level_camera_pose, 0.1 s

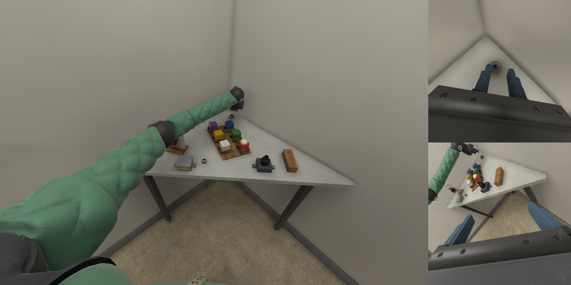R 608 420 160, -42 51 75, 88 44 19, 110. L 139 585 976, 6 79 61, 96 12 -24, 32. Base. Camera 1527, 0 68 73, 100 0 0
R652605290458551575588544519110 L535646494506579561596512476032 B500500500

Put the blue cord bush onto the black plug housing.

L533653500503579562600502493032
